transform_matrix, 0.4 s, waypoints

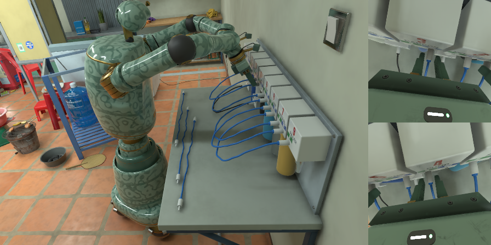R 651 -98 230, 50 -1 -87, -1 -100 1, 26. L 652 67 230, 49 0 -87, -1 -100 0, 26. Base. Camera 450 -1088 664, -11 84 -53, 99 6 -11
right matrix: 0.866 -0.005 0.500 0.651 0.001 -1.000 -0.011 -0.098 0.500 0.010 -0.866 0.230; gripper: 0.026
left matrix: 0.870 -0.005 0.494 0.652 -0.006 -1.000 0.000 0.067 0.494 -0.003 -0.870 0.230; gripper: 0.026
base: 0.000 0.000 0.000

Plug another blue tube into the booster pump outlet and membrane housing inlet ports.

right matrix: 0.866 -0.005 0.500 0.585 0.001 -1.000 -0.012 -0.117 0.500 0.010 -0.866 0.277
left matrix: 0.869 -0.005 0.494 0.584 -0.006 -1.000 0.000 0.087 0.494 -0.003 -0.869 0.277
base: -0.001 -0.002 0.000
